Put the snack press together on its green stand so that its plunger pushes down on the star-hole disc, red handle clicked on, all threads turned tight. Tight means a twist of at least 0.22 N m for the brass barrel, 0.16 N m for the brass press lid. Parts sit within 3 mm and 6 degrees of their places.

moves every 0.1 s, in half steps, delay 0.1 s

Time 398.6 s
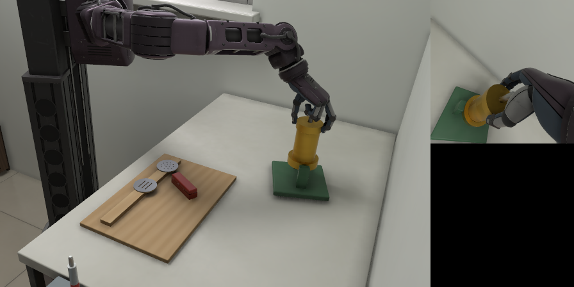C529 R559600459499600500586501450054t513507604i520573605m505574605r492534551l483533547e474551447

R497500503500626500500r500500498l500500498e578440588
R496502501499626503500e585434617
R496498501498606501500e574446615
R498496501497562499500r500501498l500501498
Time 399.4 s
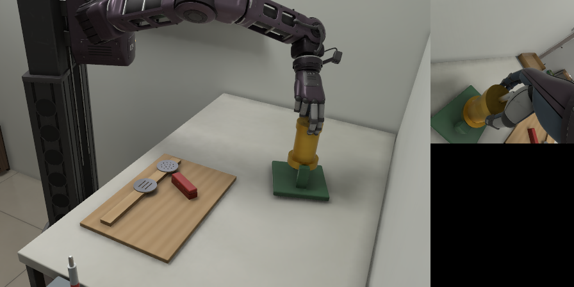C529 R560600459500600500504500400054t514506604i520572606m505572605r492535547l482534543e493537472

R497498503500496500500t500504500i500498500m500498500r500501500
R497498503500494500500t500499500i500501500m500501500r500499500l500499500
R497498503500490500500t500497500i500503500m500503500r500499500l500499500
R499498503500482500500t499495500i500505500m500505500e491490493
R498498501500448500500t499493500i500507500m500506500r500500502l500500501
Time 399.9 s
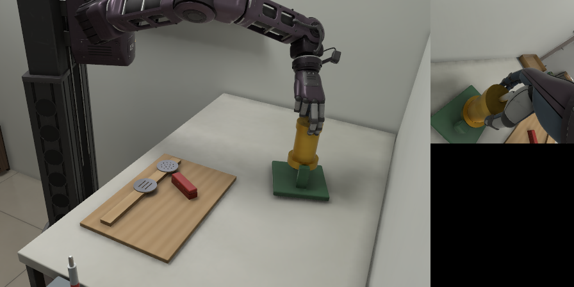C529 R559600459500600500507500400058t515504604i521574606m506574605r492534547l482534543e492537471

R498500501502410499500t499496500i500504500r500501504l501499504e440508418
R497500503502384499500m500502500r500499504e421546387
R498498501502378499500t499501500r500500503e419570392
R499496498499378498500i499500500
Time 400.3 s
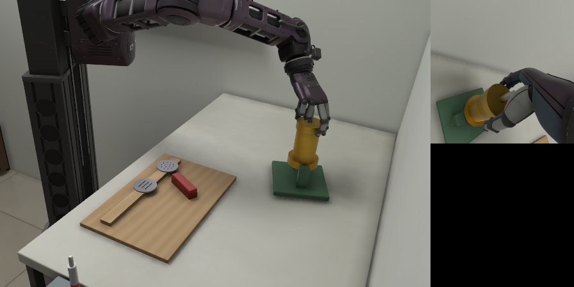C529 R559600459499600500555501417069t514498604i521580606m506580605r492534551l482533546e483538459

R498496501499380498500r500500502l500500501
R499496503499386498500l500500501
R498498501502390499500l500500501
R500498500502394499500r500500502l500500501
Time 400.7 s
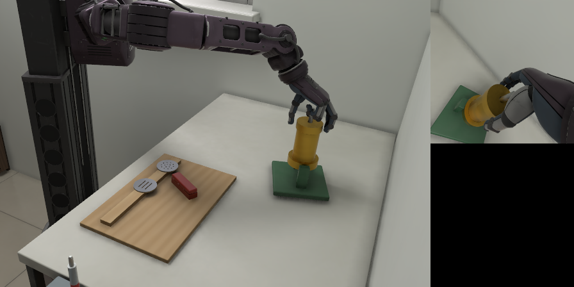C529 R559600459499600499598501481068t513499604i520580606m506580605r492534553l482533548e472548446

R502498499502398499500l500500501
R501498502499406498500l500500502e534544516
R499498503499438498500
R497500503
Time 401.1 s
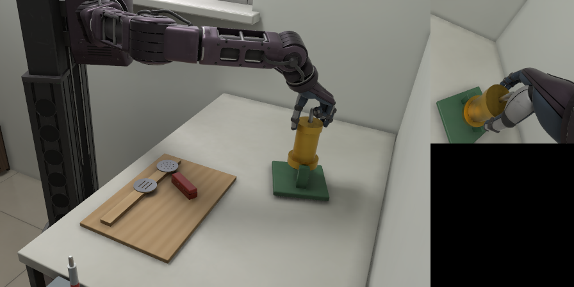C529 R560599458500600500588501547068t513499604i520580606m506580605r492534555l482533549e474554447

R498498501500494500500
hold
R499498503
hold
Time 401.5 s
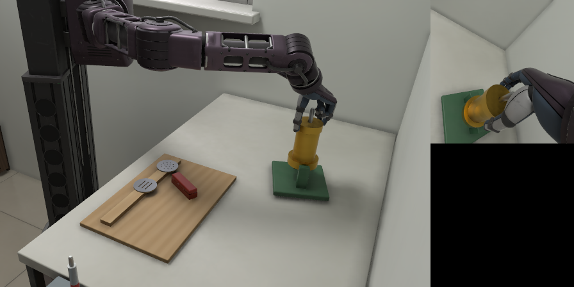C529 R560600458500600500582500557068t513499604i520580606m506580606r492534555l482533550e476557448

hold
Rt500505500i500496500m500495500
R497500503500502500500
R497500503500504500500t500505500m500495500
R496498501500506500500t500505500i500496500m500495500
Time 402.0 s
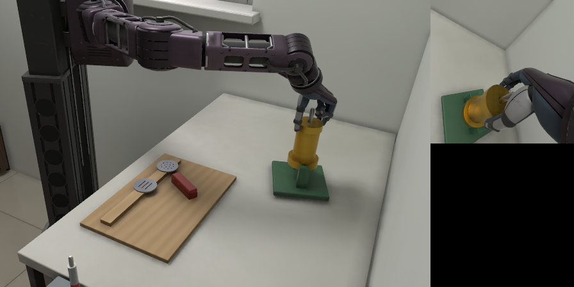C529 R560600459500600500582500557061t513503604i520577606m506576606r492534555l482533550e476556448

R498498501499506498500t500505500m500495500
R498498501499512498500t500501500i500496500m500500499
R498498501498544501500i500496500
R499498503500578500500t500505500i500499500m500497499
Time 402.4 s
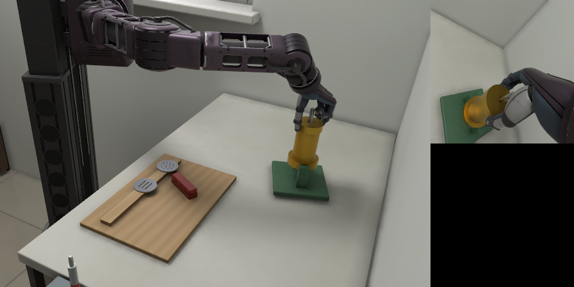C529 R560600459500600500585500553056t513505604i520574606m506574606r492534555l482533550e475556447

R497498503500598500500t501511500i500497500m500494500r500500498l500500498
R497498503501604497500t501516499i499495500m500492500l501500498
R499498503500606500500t502514499i499494500r500500497
R499498503500614500500t502514499i499492500m499491499l501500498
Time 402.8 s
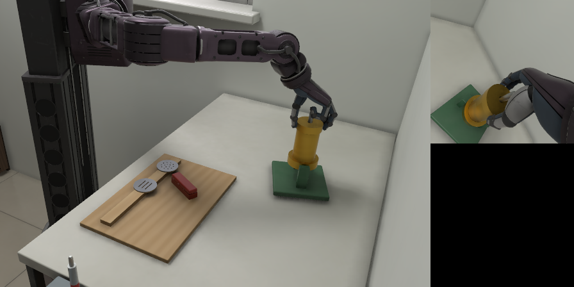C529 R559600459499600500600501498054t512507604i520574605m506574605r492534554l482533549e471553445

R501498504500622500500t502513499r500500498e553474541
R500500504499626498500m500491499r500500498l500500498e567460560
R499500503500626500500r500500498l500500498e578442583
R499502503499626503500e585434612
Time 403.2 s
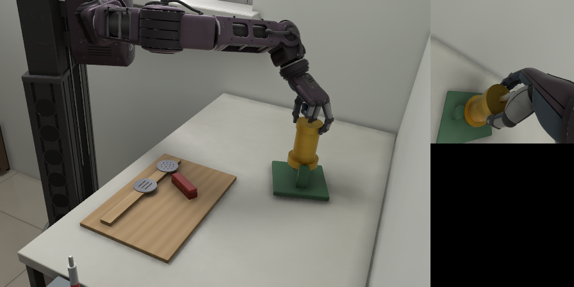C529 R559600459500600501570501428054t512507604i520573606m505573605r492534551l483533547e479548452

R498498501499614503500t502514499m500492499r500500498l500500498e581440623
R499496503497572499500
R498496501
Rr499501499l500501499
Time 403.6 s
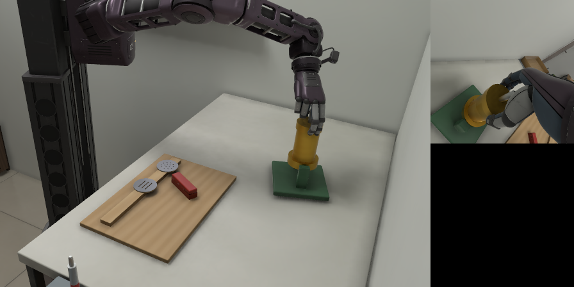C529 R560600459500600500506500400054t513507604i520573606m505573605r492534549l482533544e493537471

hold
Rt501514499i499495500m500494499
R499498503500498500500t500506500i500498500m500497500
R499498503500496500500t500499500i500501500m500501500r501499500l500499500
R499496503500492500500t500497500i500503500m500503500
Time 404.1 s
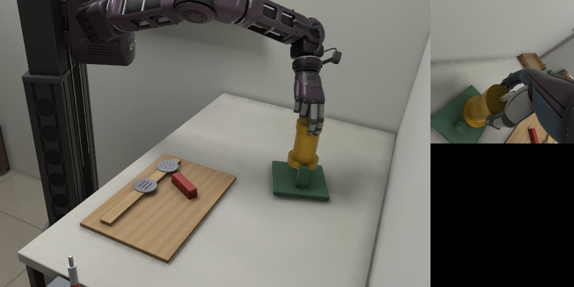C529 R559600459500600500505500400054t513506604i520573606m505572605r491535548l482534544e493537472

R499498503500486500500t500496500i500504500m500505500
R499498503500456500500t500494500i500506500m500506500r500500503l500500502e474484472
R496500501501416502500i500504500l500500503e446496433
R496500501501388502500t499498500r500499503l501499503e424526401
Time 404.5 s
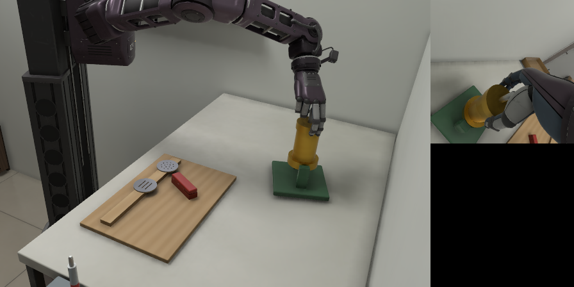C529 R560600459500600500517500401064t513501604i520577606m505577605r492534549l482533544e491536469

R496498501502378499500r499501503l501500504e418562391
R498496501501378497500r499501503e423570408
R498496501499378498500r499501503
R498498501499382498500r500500502l500500501
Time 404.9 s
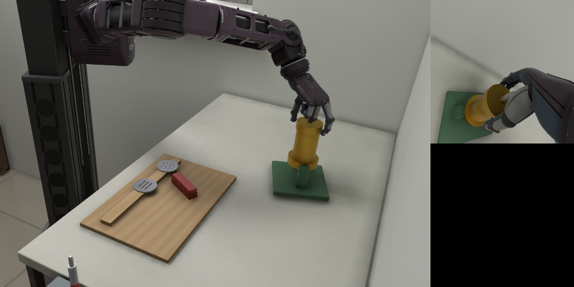C529 R559600459499600501581501442068t512499604i520579606m505580605r492534553l482533548e477544451

R498498501499390498500l500500501
R500498500502396499500
R500498500500398500500
R501498502500402500500e534542516
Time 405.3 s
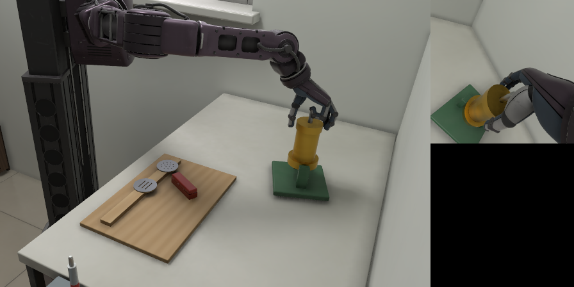C529 R559600459499600500599501513068t512499604i520579606m505580605r492534555l482533550e471551445

R499500503501430497500
R497502503502466499500
hold
hold
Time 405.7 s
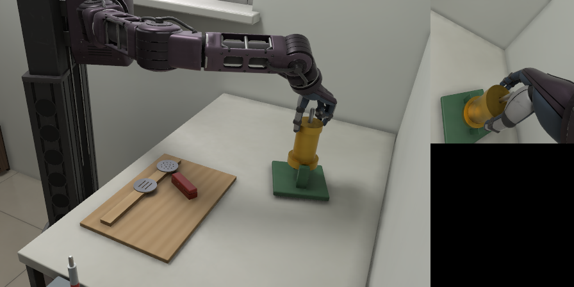C529 R560600459500600500582500557068t512499604i520579606m505580605r492534555l482533550e476557448

hold
Rt500505500i500496500m500495500
R498498501500502500500
R498496501500504500500t500505500m500495500
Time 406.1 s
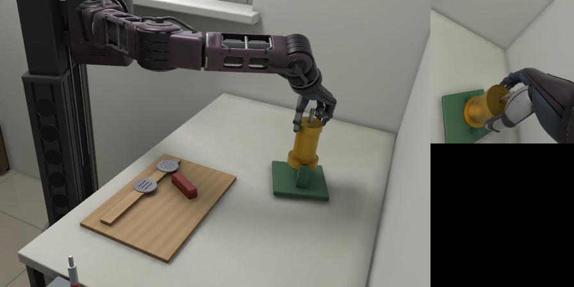C529 R559600459500600500582500557063t512501604i520577606m505577605r492534555l482533550e476557448

R498496501499506498500t500505500i500496500m500495500
R499498503499506498500t500505500m500495500
R498498501500512500500t500501500i500496500m501500500
R498500501499544503500t500503500i500501500m500499500
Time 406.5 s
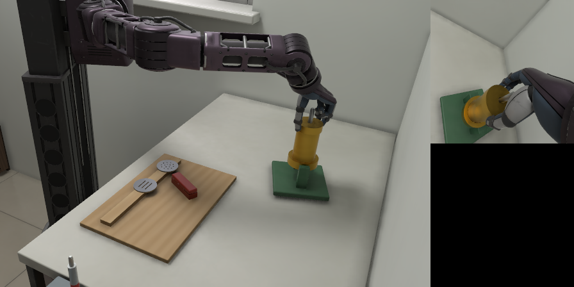C529 R560600459500600500584500554056t512505604i520574606m505574605r492534555l482533550e475557447

R496500501498578501500t501509500i499498500m500496499r500500499l500500499
R495498504499598498500t502514499i499495500m500493499r500500497l500500498
R498496505501602497500t502514499i499493500m500493499l501500498
R500496504502608499500t502513499i500492500m500491499l501500498
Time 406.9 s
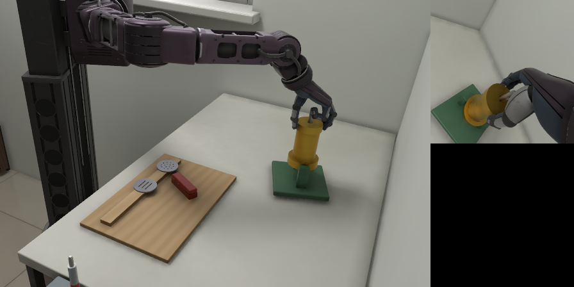C529 R559600458499600499600501507054t512508604i520574606m505574605r492534553l482533549e471554445

R500496504500614500500r500500498l501500498
R500498504499620498500r500500498e550476538
R500498504497624499500i499492500r500500498l500500498e567460560
R500498504498626501500e579442585
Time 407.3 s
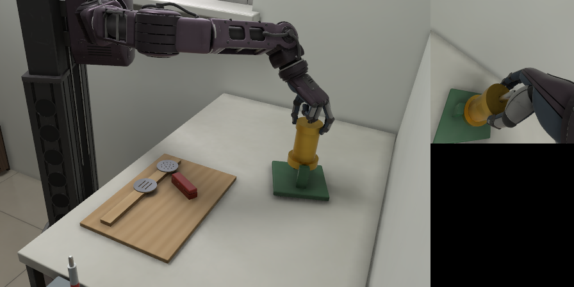C529 R559600459500600501577500436054t511507604i520574606m506573605r492534551l483533546e476550449

R500500504499628503500t503514499i499493500r500500498l500500498e589430615
R499498503498614501500e578438622
R499494503497572499500
Rr500501499l500501499e519486538
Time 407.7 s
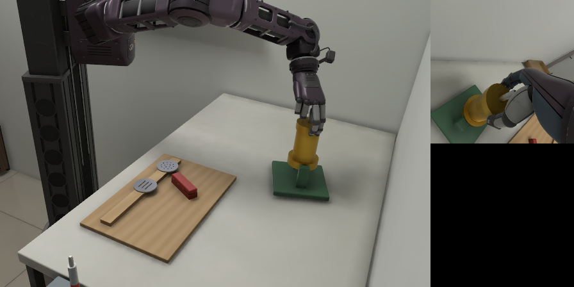C529 R559600459500600500511500401054t512507604i520574606m505573605r492534549l482533544e491539467

R498496501500506500500
hold
Rt502513499i499494500m500494499r500501499
R499496503500498500500t501506500i500498500m500497500
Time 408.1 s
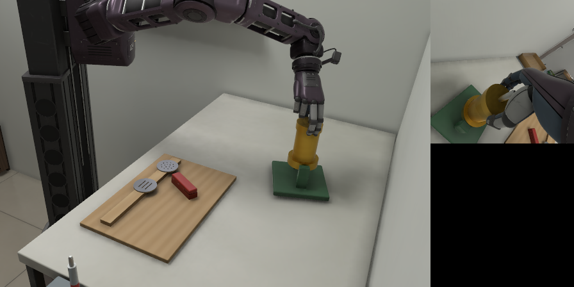C529 R559600459500600500504500400054t512506604i520573606m505572605r492535548l482534544e493537472

R499496503500496500500t500499500i500501500m500501500r500499500
R499496503500492500500t500497500i500503500m500503500r500499501
R499496503500486500500t500496500i500505500m500505500
R498498501500456500500t500493500i500506500m500506500r500500502l500499502
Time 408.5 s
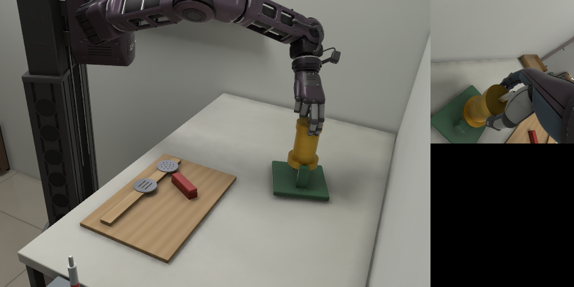C529 R560600459500600500508500400059t512504604i520575606m505575605r492534548l482534544e493537472

R496500501500418500500t500495500i500503500m500504500l500499503e446500429
R496500501500388500500r500500504e425528398
R497500503502378499500l500500504e419558394
R498498501502376499500t501501500e423572408
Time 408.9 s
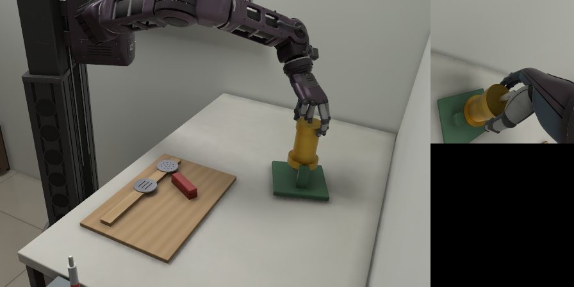C529 R559600459499600500560500420068t512499604i520579606m505579605r492534551l482533546e484537460

R498498501500378500500r500500502l500500503
R498496501499384498500
R498498501501390497500r500500502
R500498500502396499500
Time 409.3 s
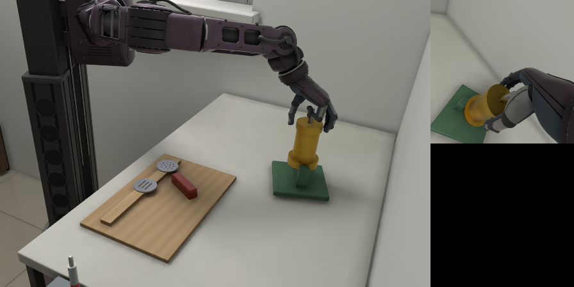C529 R559600459499600499599501487067t513500604i520579606m505579605r492534554l482533550e472548446

R502498499500398500500
R501498502500400500500e537542518
R500500504501430497500
R497502503501466497500
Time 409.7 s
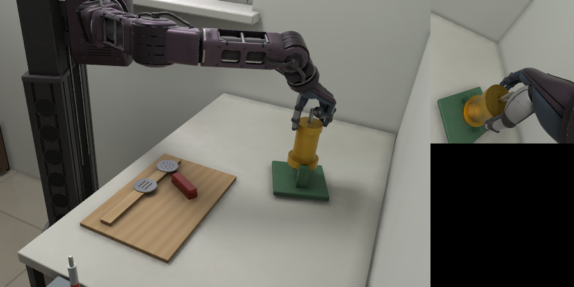C529 R560600458499600500586501551067t513500604i520579606m505579605r492534555l482533550e474554447

hold
hold
hold
Rt500506500i500496500m500495500
R499498503500502500500
